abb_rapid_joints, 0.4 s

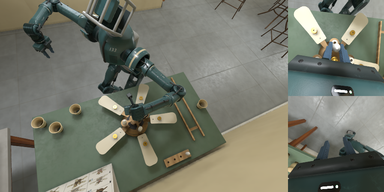R joints 135 75 -124 116 -76 94 103, 372 -356 195, 0 0 -100, -91 -42 0, 44. L joints 68 91 -52 110 127 -111 84, 280 374 227, -30 -40 -87, -80 60 1, 22. Torso joints 325. Base. Camera 519 558 1024, -39 -20 -90, -64 76 11
T_ROB_R: MoveAbsJ [134.8,75.3,-124.3,116.1,-76.4,94.0,103.2], vmax, fine, tool0;
T_ROB_R: g_MoveTo 43.5;
T_ROB_L: MoveAbsJ [68.3,90.7,-52.0,110.4,127.0,-111.5,83.7], vmax, fine, tool0;
T_ROB_L: g_MoveTo 21.8;
Set_torso [325.0];
Set_base [0.0,0.0,0.0];

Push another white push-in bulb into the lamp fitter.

T_ROB_L: MoveAbsJ [67.3,92.2,-52.9,113.5,127.3,-108.6,84.0], vmax, fine, tool0;
T_ROB_L: g_MoveTo 0.0;
Set_base [0.1,0.0,0.0];
